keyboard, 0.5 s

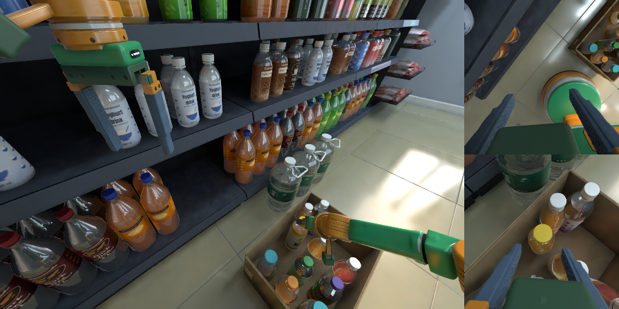R 277 578 303, 11 87 49, 97 0 -23, 58. L -148 158 218, 0 100 0, 99 0 -11, 80. Camera 859, 0 64 77, 100 0 0

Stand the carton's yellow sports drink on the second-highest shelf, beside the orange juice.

R> d10 f47 w37 e1
